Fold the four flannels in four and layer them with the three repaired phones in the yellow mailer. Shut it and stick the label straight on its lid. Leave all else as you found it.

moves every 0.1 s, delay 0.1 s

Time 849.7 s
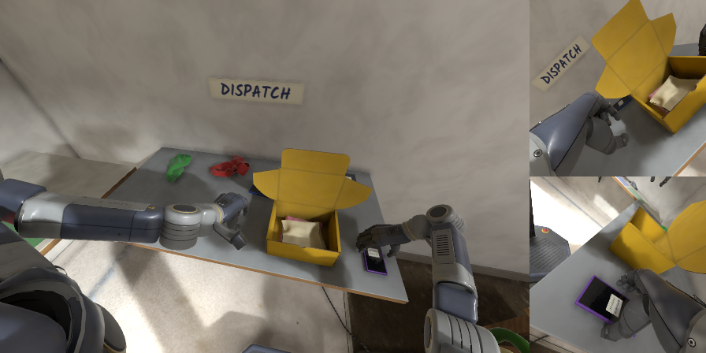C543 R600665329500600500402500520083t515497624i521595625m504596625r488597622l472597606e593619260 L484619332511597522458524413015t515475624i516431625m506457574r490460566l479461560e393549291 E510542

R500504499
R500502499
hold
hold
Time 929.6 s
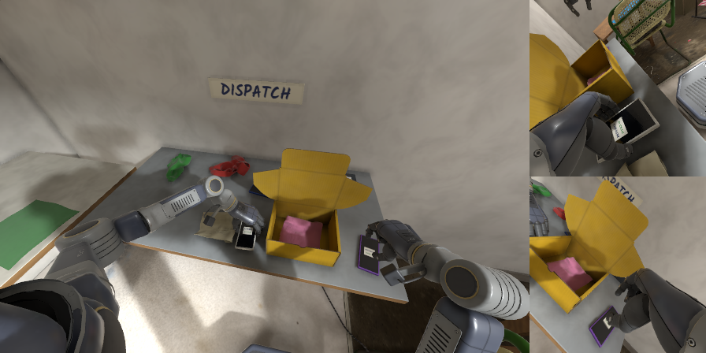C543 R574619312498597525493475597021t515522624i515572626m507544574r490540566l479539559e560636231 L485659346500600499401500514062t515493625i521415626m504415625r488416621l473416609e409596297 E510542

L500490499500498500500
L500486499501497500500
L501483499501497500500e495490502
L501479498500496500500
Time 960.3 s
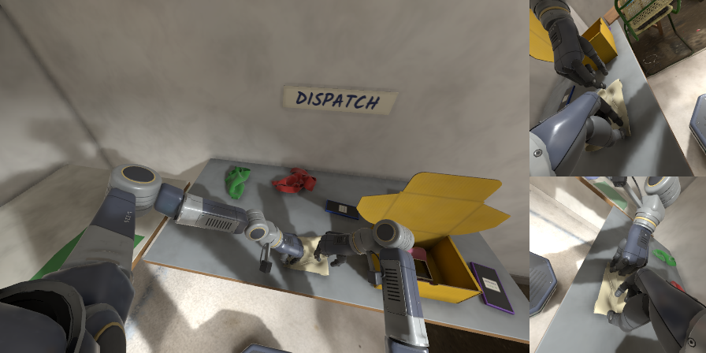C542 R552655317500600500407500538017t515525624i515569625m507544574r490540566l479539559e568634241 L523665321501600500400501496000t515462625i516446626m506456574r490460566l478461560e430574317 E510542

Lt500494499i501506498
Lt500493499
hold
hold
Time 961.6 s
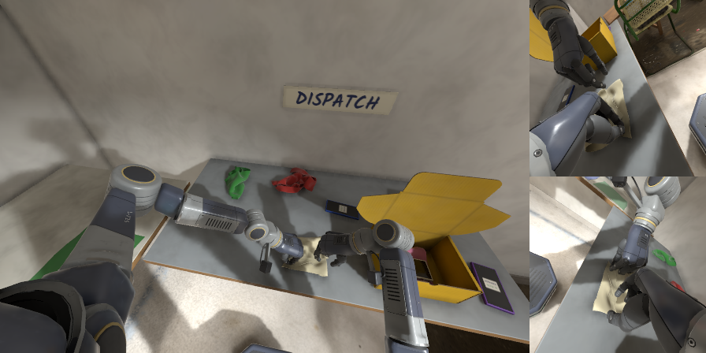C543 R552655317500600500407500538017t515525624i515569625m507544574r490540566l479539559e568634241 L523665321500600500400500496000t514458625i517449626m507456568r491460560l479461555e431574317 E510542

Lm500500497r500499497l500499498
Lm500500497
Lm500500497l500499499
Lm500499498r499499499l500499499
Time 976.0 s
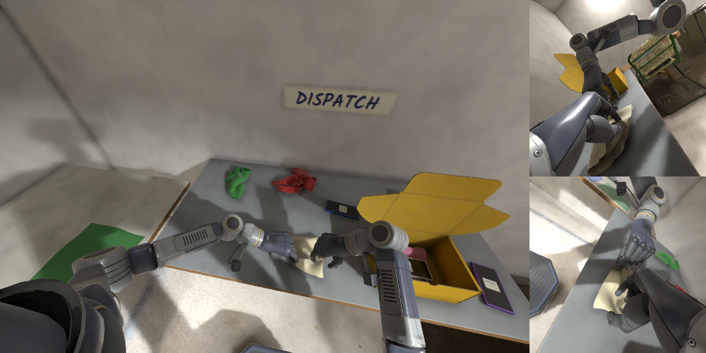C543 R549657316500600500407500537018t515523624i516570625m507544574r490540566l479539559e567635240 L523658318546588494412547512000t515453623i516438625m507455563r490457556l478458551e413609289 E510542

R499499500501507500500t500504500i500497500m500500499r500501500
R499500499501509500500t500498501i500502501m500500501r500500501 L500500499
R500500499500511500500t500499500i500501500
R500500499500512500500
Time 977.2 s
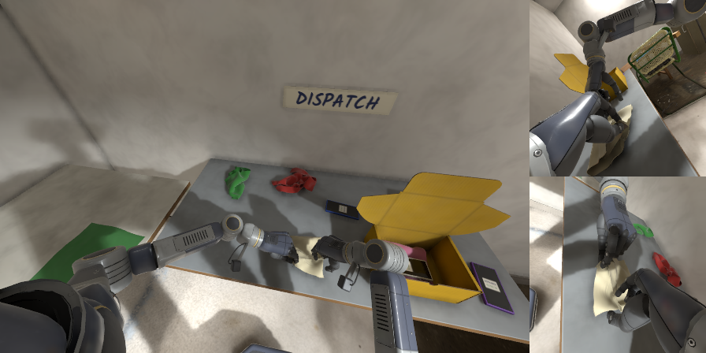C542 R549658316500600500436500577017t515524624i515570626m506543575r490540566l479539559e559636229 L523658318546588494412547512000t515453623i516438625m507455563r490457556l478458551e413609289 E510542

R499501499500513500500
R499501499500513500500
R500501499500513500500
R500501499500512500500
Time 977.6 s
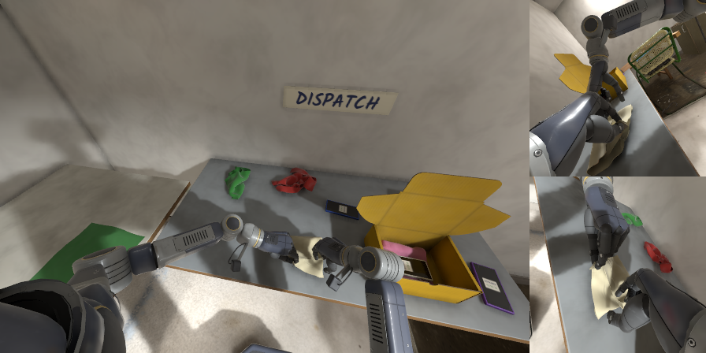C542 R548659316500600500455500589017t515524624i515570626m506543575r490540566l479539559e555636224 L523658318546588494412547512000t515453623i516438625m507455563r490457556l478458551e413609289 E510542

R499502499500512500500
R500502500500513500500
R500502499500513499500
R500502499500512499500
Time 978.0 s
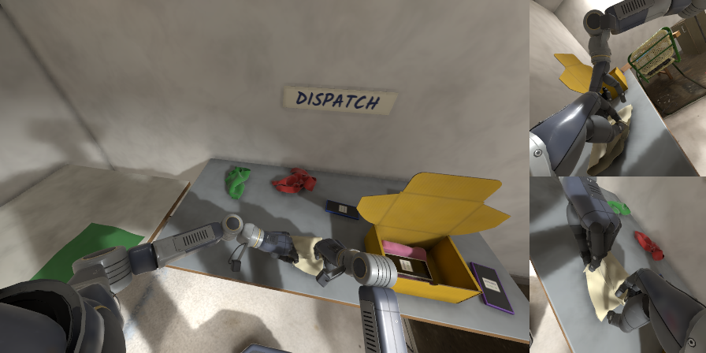C542 R548660316500600500473500596017t515524624i515570626m506543575r490540566l479539559e553636220 L523658318546588494412547512000t515453623i516438625m507455563r490457556l478458551e413609289 E510542

R500502499501512500500
R500502499501513500500
R500502499500513500500
R500502500500512500500
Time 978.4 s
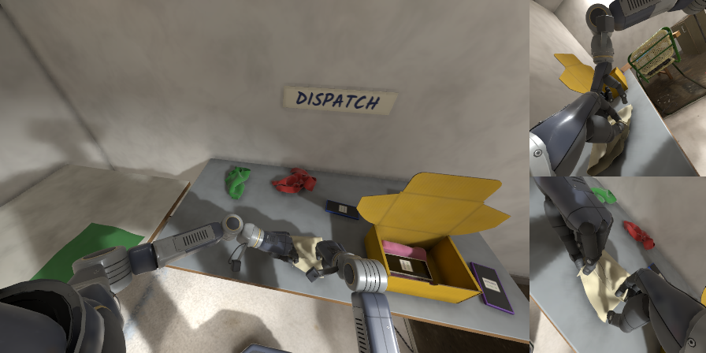C542 R548661317500600500489500599017t515524624i515570626m506543575r490540566l479539559e552636218 L523658318546588494412547512000t515453623i516438625m507455563r490457556l478458551e413609289 E510542

R500503500500511500500
R500502499500509500500
R500501499500508500500
R500501499500506500500
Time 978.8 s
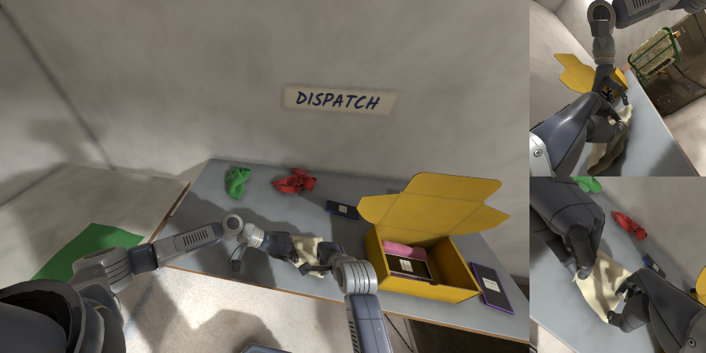C542 R548662317500600500505500600017t515524624i515570626m506543575r490540566l479539559e552635217 L523658318546588494412547512000t515453623i516438625m507455563r490457556l478458551e413609289 E510542

R500501499500504500500
R500501499
R500500499500501500500
hold
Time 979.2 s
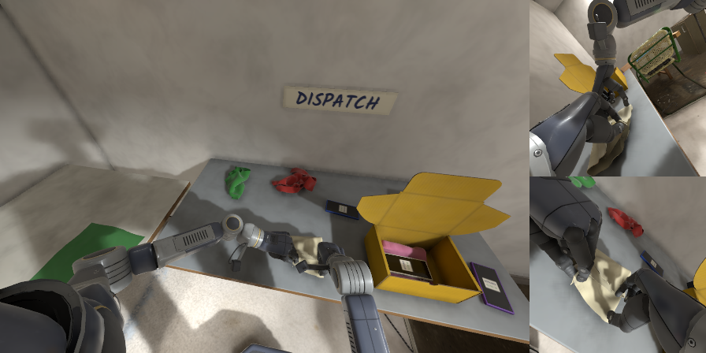C542 R548662317500600500510500599017t515524624i515570626m506543575r490540566l479539559e552635217 L523658318546588494412547512000t515453623i516438625m507455563r490457556l478458551e413609289 E510542

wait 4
R501500499
hold
hold
hold
R500502499 L501500499
R500505499 L501502498
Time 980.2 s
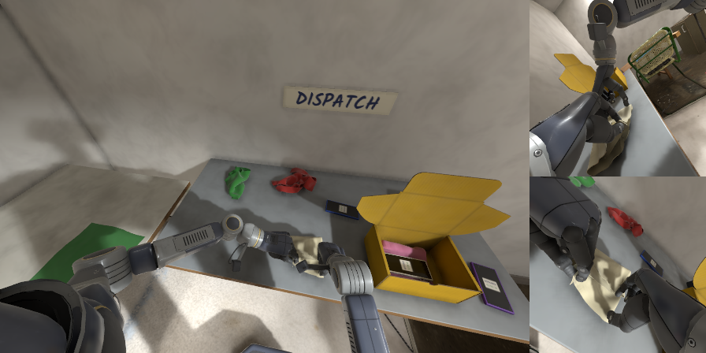C542 R548662317500600500511500599017t515524624i515570626m506543575r490540566l479539559e552635216 L523658318546588494412547512000t515453623i516438625m507455563r490457556l478458551e413609289 E510542

R500506499 L502502498
R500506499 L502502499e502499503
R500506499 L502502499
R501506499 L501502499
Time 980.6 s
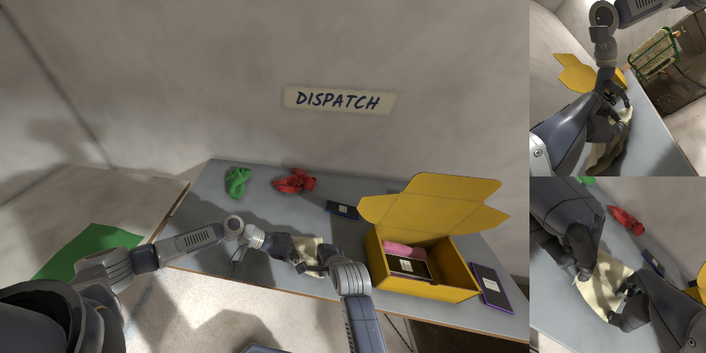C542 R548665317500600500511500599017t515524624i515570626m506543575r490540566l479539559e552635216 L524659318546588494412547512000t515453623i516438625m507455563r490457556l478458551e413609289 E510542

R501504499 L501501499
Rt500500501
hold
hold
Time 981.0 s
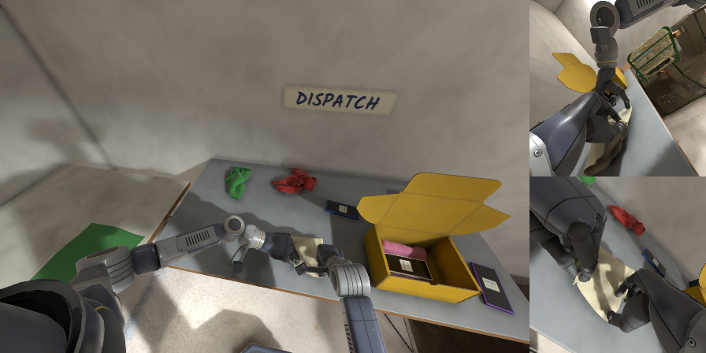C542 R548666317500600501511499599017t515524625i515569626m506543575r490540566l479539559e552635216 L524660318546588494412547512000t515453623i516438625m507455563r490457556l478458551e414610290 E510542

Rt500504500i500495500
Rt500506500i500494500
hold
R500503498t500506500i501493500
Rt500506500i501493500
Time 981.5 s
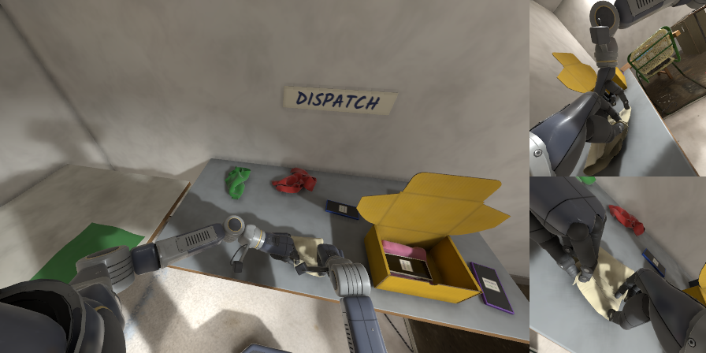C542 R548666317500600501511499599012t515528625i515566626m506543575r490540566l479539559e552635216 L524660318546588494412547512000t515453623i516438625m507455563r490457556l478458551e414610290 E510542

Rt500506500i501493500
Rt500506499i501492499
Rt500507499i501492499
Ri501491499
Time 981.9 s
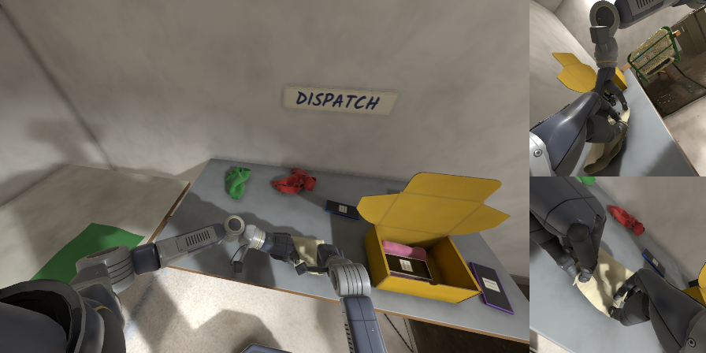C542 R548666317500600501511499599004t515533625i515560626m506543575r490540566l479539559e552635216 L524660318546588494412547512000t515453623i516438625m507455563r490457556l478458551e414610290 E510542

hold
Rt500505500i501497499
Rt500503499i501493498m500500499
Rt501507498i502489497m500500498r500500498l500500499
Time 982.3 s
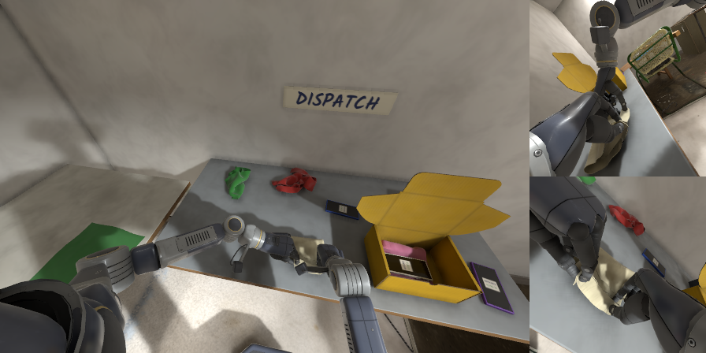C542 R548666317500600501511499599000t515536625i516557627m506544575r490540566l479539559e552635216 L524660318546588494412547512000t515453623i516438625m507455563r490457556l478458551e414610290 E510542

Rt501511496i503485495m500500497r500500497l500500497
Rm500500497l501500497
Rm500500497r500500497
Ri501488496m500500497r500500497l501501498
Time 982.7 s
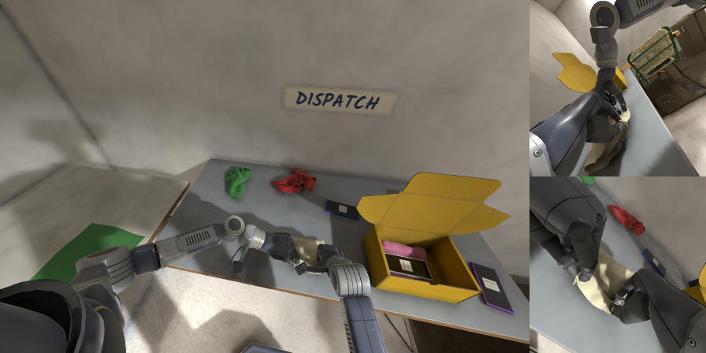C542 R548666317500600500511500599000t517538624i518553626m506544571r490540563l479539557e551635216 L524660318546588494412547512000t515453623i516438625m507455563r490457556l478458551e414610290 E510542

Rm500500497l500500498
Rm500500497r500500497l500500498
Rt500510497m500500497r500500497l500500498
Rt500511497m500500497l500501498
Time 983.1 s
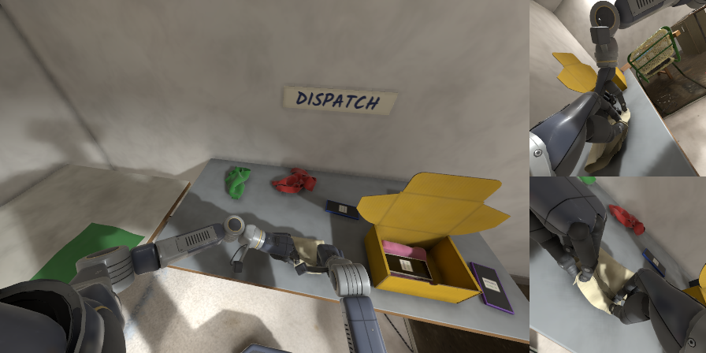C542 R548666317500600500511500599000t516538624i517553626m506544567r490540560l479540554e552635215 L524660318546588494412547512000t515453623i516438625m507455563r490457556l478458551e414610289 E510542

Rm500500497r500501497l500501498
Rm500500497l500501498
Ri502487495m500501498
R499499499m500501498r499501499l500501499 L500497500
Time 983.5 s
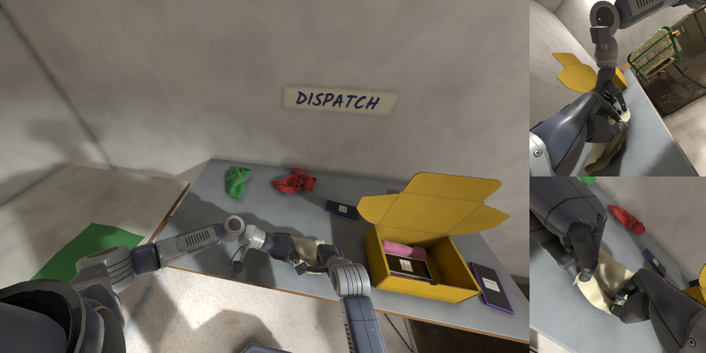C542 R548666317500600500511500599000t516538625i517553626m506544564r491541557l479541552e552635216 L524660318546588494412547512000t515453623i516438625m507455563r490457556l478458551e414610290 E510542

R498496500500499500500 L499494500
R497491502501499500500r499501499 L498491501
R496486503502499500500r500502499 L498489503
R495481505502499500500 L497486504
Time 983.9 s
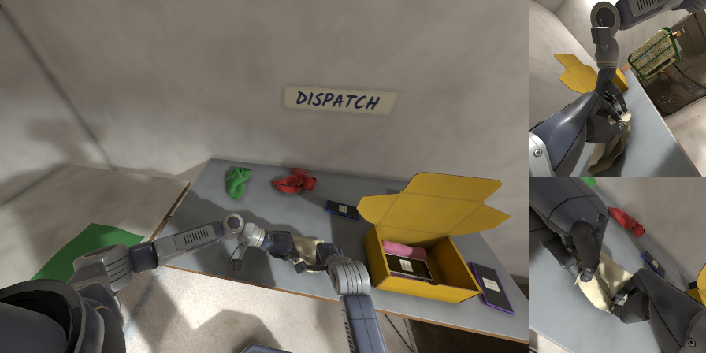C542 R547663317500600501510499600000t516538625i517553626m506545563r490541556l478542551e552635216 L523657319546588494412547512000t515453623i516438625m507455563r490457556l478458551e413609290 E510542

R494479506502499500500 L497484504
R493478506502499500500 L496482506e496488507
R493477507502498500500 L495481507e495487508
R493476509503498500500 L494480508
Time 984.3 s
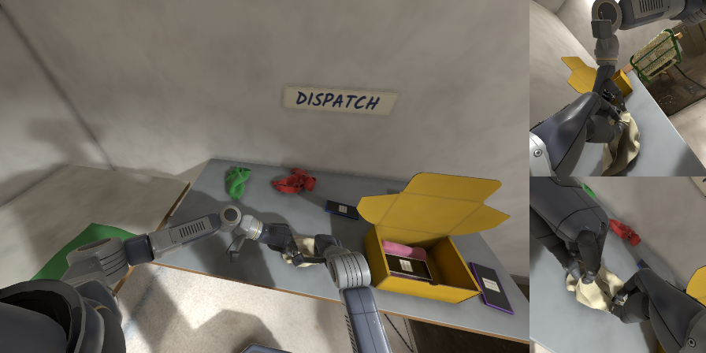C542 R544653321500600504507496600000t516538625i517553626m506545563r490543556l478542551e556636224 L521649322546588494412547512000t515453623i516438625m507455563r490457556l478458551e411603293 E510542

R492475509503498500500 L494479509
R492475510503497500500 L493478509
R492476511503497500500 L493478510500499501500
R492476511503497500500e514496526 L493478511e495484508
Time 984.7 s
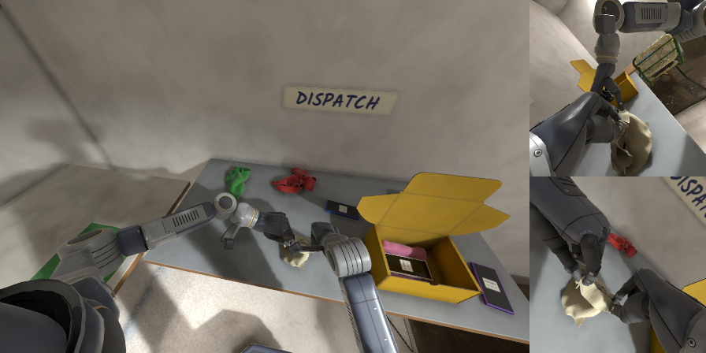C542 R540642326500600509503491600000t516538625i517553626m506545563r490543556l478542551e561636234 L518639327546589494412546511000t515453623i516438625m507455563r490457556l478458551e408598295 E510542

R492476511503497500500e514495527 L492478512
R492477512504498500500e512495527 L491479513500500501500
R491477512504497500500e510494528 L491479513500499501500
R492477513503497500500e509492528 L492478513
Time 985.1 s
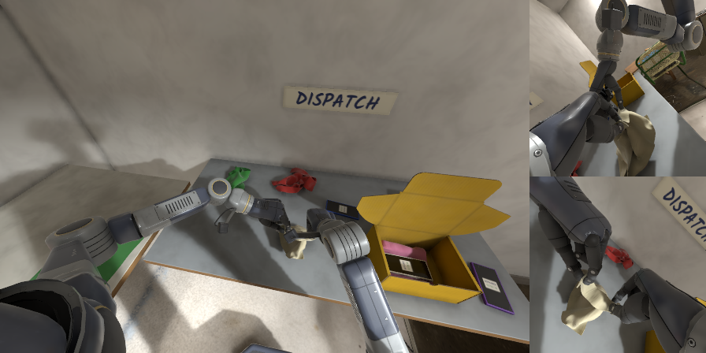C543 R537633331500599513500487599000t516538625i517553626m506545563r490543556l478542551e565635242 L515631332545589494411545511000t515453623i516438625m507455563r490457556l478458551e407593297 E510542

R492477514503497500500 L492478514501499501500
R493478514503497501500 L492479515
R493478514504497501500 L492479515
R493478514504497500500 L493479515500499501500
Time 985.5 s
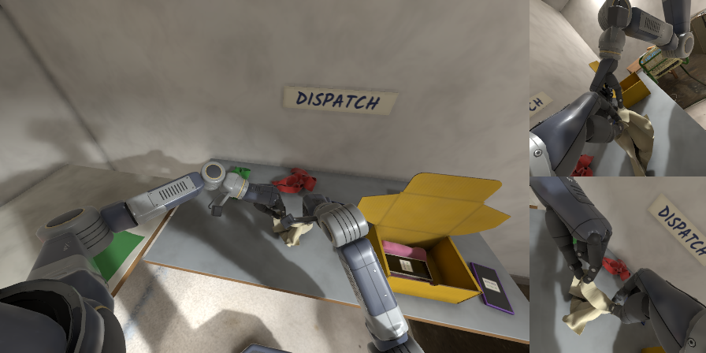C543 R534623338499598518495482598000t516538625i517553626m506545563r490543556l478542551e569631254 L511622339544590495411544510000t515453623i516438625m507455563r490457556l478458551e405588299 E510542

R494479514503498500500 L494480515e502485508
R494479515503498500500 L495480515e503484509
R495480516503498500500 L494480516500499501500
R495480516503497501500 L494481517
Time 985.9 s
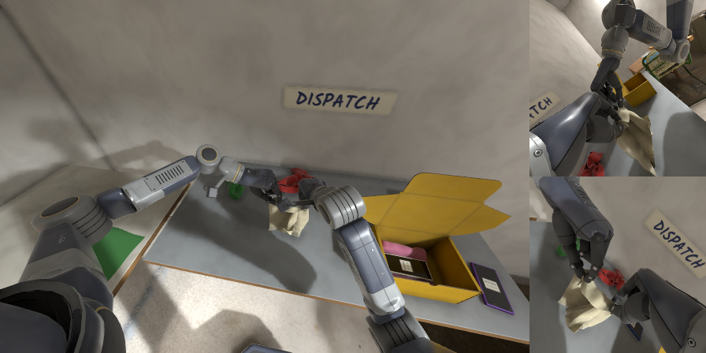C543 R530614345498597522492478597000t516538625i517553626m506545563r490543556l478542551e570626265 L508613346543590495410543509000t515453623i516438625m507455563r490457556l478458551e406581302 E510542

R495480516 L495481517
R495481517502498500500 L496481518501499501500
R495481518503497500500 L496481519
R496482519503498501500 L496482519500499501500
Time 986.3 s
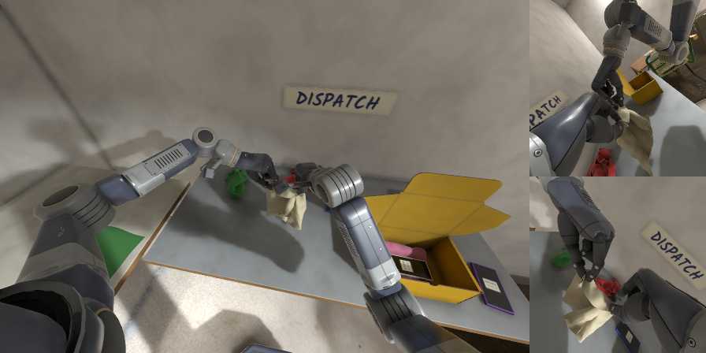C543 R528606353497597525488475596000t516538625i517553626m506545563r490543556l478542551e570620274 L505605354542591496410542508000t514453623i516438625m507455563r490457556l478458551e408577305 E510542

R496483518503498501500 L496482519e510487509
R497484517503498500500 L497483518e510487508
R498485516502498500500 L498485517501499501500e511487509
R498487514502498500500 L498488514
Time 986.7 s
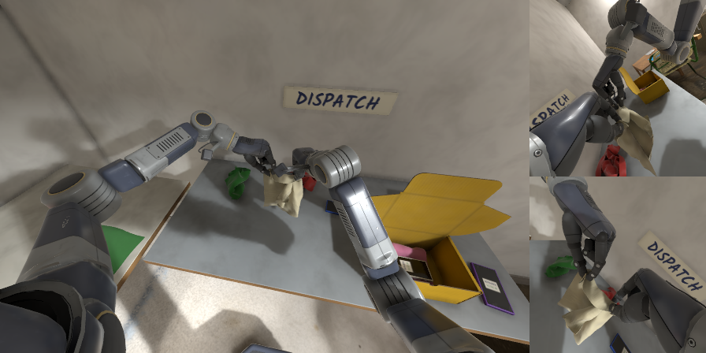C543 R526599361496596528485471595000t516538625i517553626m506545563r490543556l478542551e570614281 L504598363541591496409542507000t514453623i516438625m507455563r490457556l478458551e412571309 E510542

R498489511 L498489512
R499492508502499501500 L499491509
R499494506 L499494506
hold
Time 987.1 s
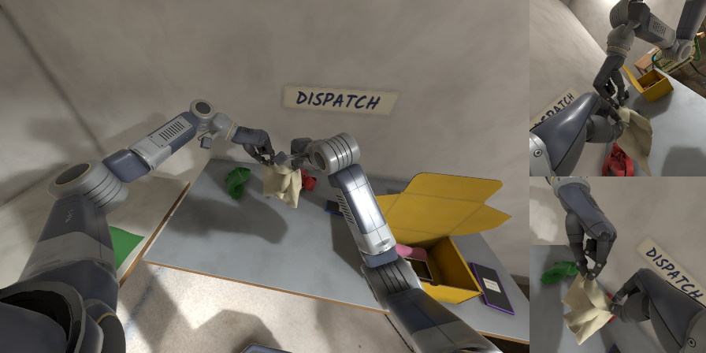C543 R525595367494595530484469594000t516538625i517553626m506545563r490543556l478542551e569609285 L503594368541591497409541507000t514453623i516438625m507455563r490457556l478458551e416567311 E510542

L501498499
L501499498
hold
hold
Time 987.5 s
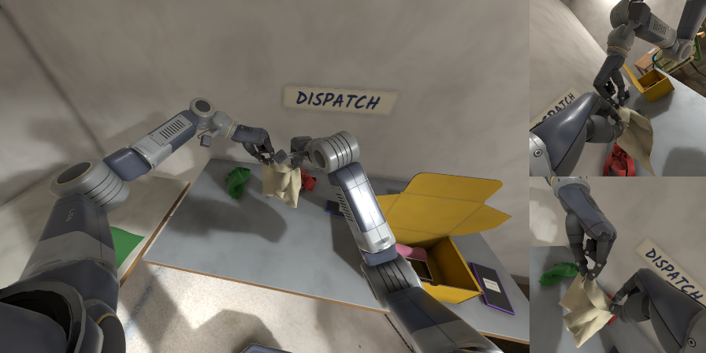C543 R525594367494595531484469594000t516538625i517553626m506545563r490543556l478542551e569609285 L502593369541591497409541507000t514453623i516438625m507455563r490457556l478458551e416567312 E510542

hold
hold
hold
hold
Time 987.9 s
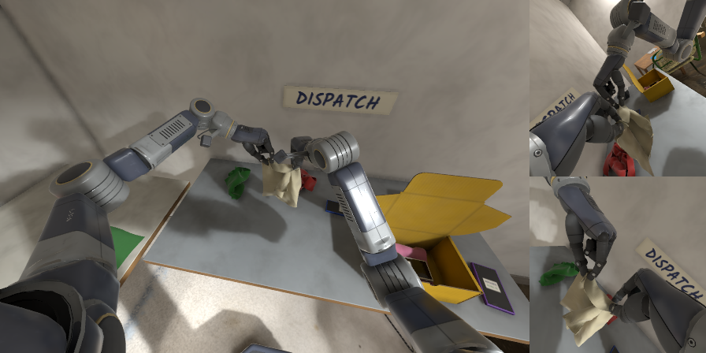C543 R525594367494595531484469594000t516538625i517553626m506545563r490543556l478542551e569609285 L502593369541591497409541507000t514453623i516438625m507455563r490457556l478458551e416567312 E510542

hold
R501499499
hold
hold
hold
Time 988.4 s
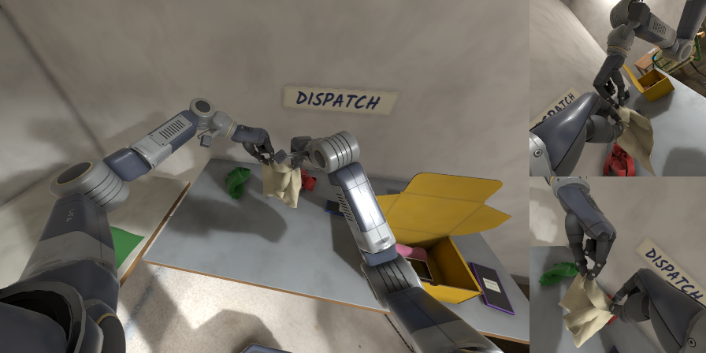C543 R525594367494595531484469594000t516538625i517553626m506545563r490543556l478542551e569609285 L502593369541591497409541507000t514453623i516438625m507455563r490457556l478458551e416567312 E510542

hold
hold
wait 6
R502502498 L502502498
R504505498499500499500 L504505498500500501500
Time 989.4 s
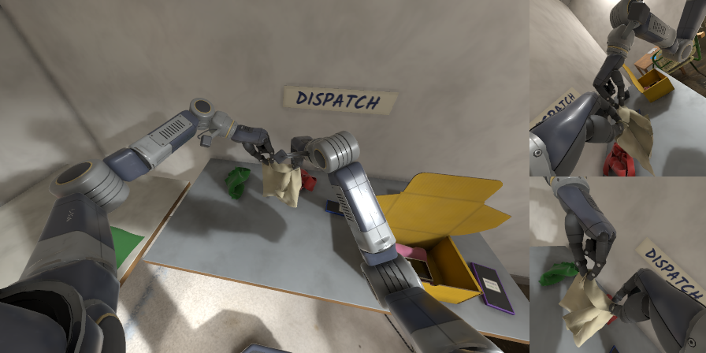C543 R525594367494595531484469594000t516538625i517553626m506545563r490543556l478542551e569609285 L502593369541591497409541507000t514453623i516438625m507455563r490457556l478458551e416567312 E510542

R506508498 L507508497
R508510498499500500500 L508510497
R509512497499500500500 L509512497
R510514496498500500500 L510514496500499501500
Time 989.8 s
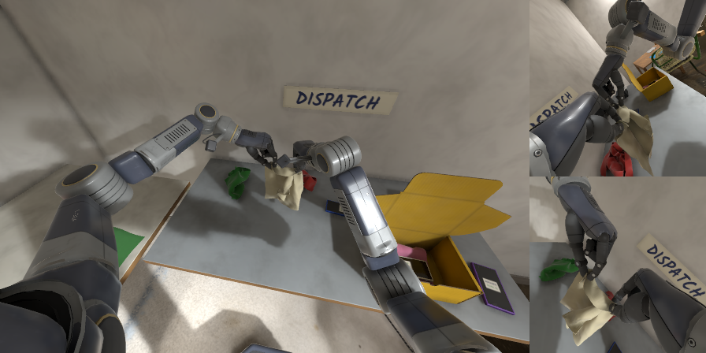C543 R528598367495596529483471594000t516538625i517553626m506545563r490543556l478542551e570611284 L505597368540592497409540507000t514453623i516438625m507455563r490457556l478458551e417569312 E510542

R510516496 L510516495e505503503
R511517496498500500500 L510517495501500501500e505504502
R510518495498500499500 L510517495501500501500
R510519495498500499500 L510519495500500501500
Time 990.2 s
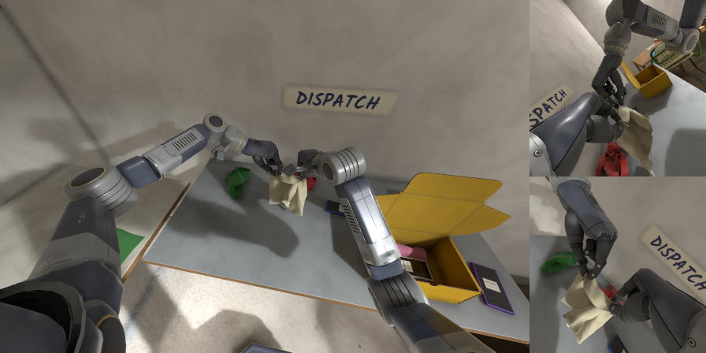C543 R532606365495596526483474595000t516538625i517553626m506545563r490543556l478542551e572615279 L509605367539592497408539507000t514453623i516438625m507455563r490457556l478458551e419571313 E510542

R509519495498500500500 L509519494500500502500
R507518493498500500500 L507519493
R506518490498500499500e504508488 L506518490
R504518487497500499500 L505518486500500501500
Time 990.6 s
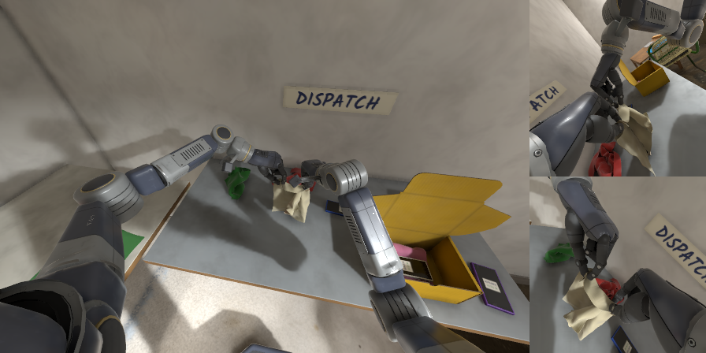C543 R535615363496597523483477596000t516538625i517553626m506545563r490543556l478542551e572619274 L513614365537593497407537506000t514453623i516438625m507455563r490457556l478458551e420576313 E510542

R503518484497500500500 L504518483e495506496
R503518482498500500500 L502518481500500501500
R502518481498500500500 L501517481501500502500
R500517482497500499500 L501517481
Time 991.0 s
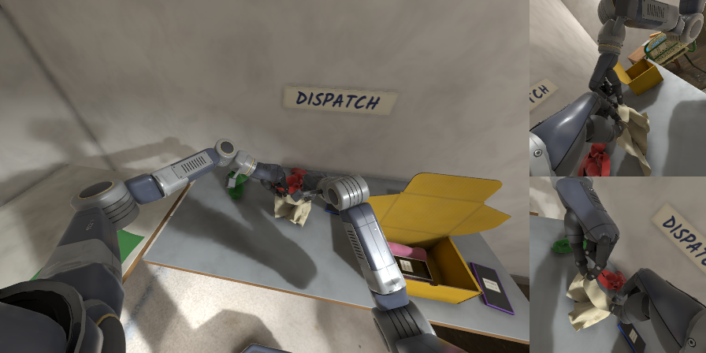C543 R537623356496598519483480597000t516538625i517553626m506545563r490543556l478542551e573624267 L514622358535594497407535506000t514453623i516438625m507455563r490457556l478458551e418579311 E510542

R499517482497500499500 L500517481500500501500
R499517483i502488496 L499516483
R499516483498500500500t500511496 L499515482500500501500
R499515482 L498515481e494504495
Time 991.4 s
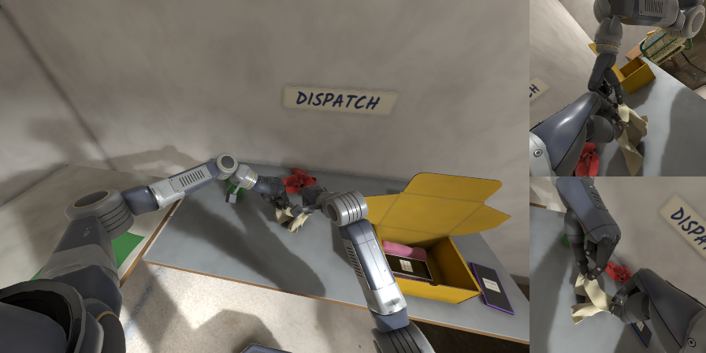C543 R537632348497599515483484597000t516537625i517552626m506545563r490543556l478542551e571629257 L514631349533594498406533506000t514453623i516438625m507455563r490457556l478458551e414584306 E510542

R498515481498500500500t500512496 L498515481500500501500e493504494
R498515481498500499500i501488496 L498515481
R498515481498500499500 L498515480500501501500
R498515481498500500500 L498515481
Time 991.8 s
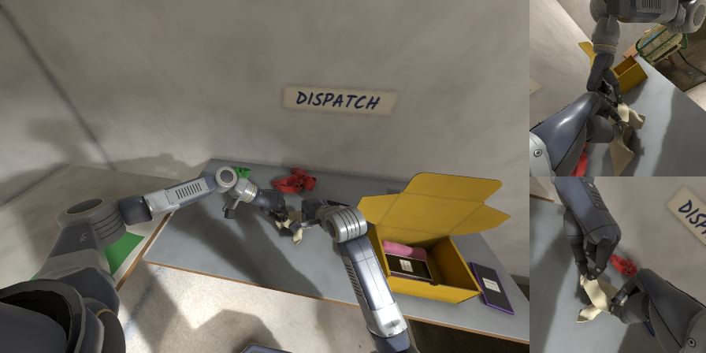C543 R536638340498599513483487598000t516537625i517551626m506545563r490543556l478542551e568633248 L513637341532595498406532507000t514453623i516438625m507455563r490457556l478458551e410587303 E510542

R497515480498500500500 L498514480500500501500
R497514481498500499500 L497514480e493503493
R497514481 L497514480500500501500
R498515481498500500500 L497514481500500502500
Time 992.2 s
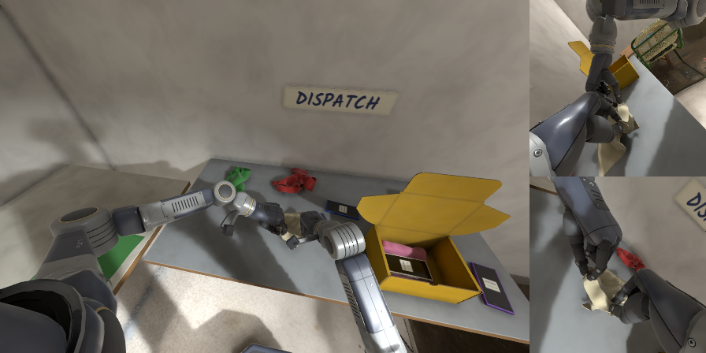C543 R534645332499599510483490598000t516537625i517551626m506545563r490543556l478542551e564636238 L512644333531595498405531507000t514453623i516438625m507455563r490457556l478458551e407589300 E510542

R498515481498500500500 L498514481
R497515481498500500500 L498514481500500501500
R497514481 L498514480500500502500
R497514481498500500500 L497513481
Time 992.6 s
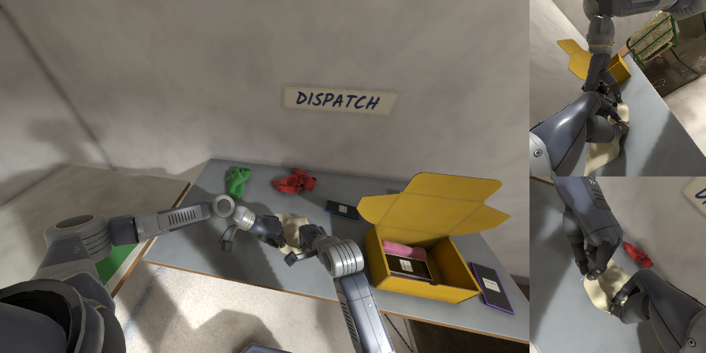C543 R533651325498600508483492598000t516537625i517551626m506545563r490543556l478542551e560636230 L511650326529596498405529507000t514453623i516438625m507455563r490457556l478458551e406591297 E510542

R498514482 L497512481e497501496
R498513483499500499500 L498512482500500501500e497500497
R498511484499500499500 L498511484
R498510485499500500500 L498510485500500501500
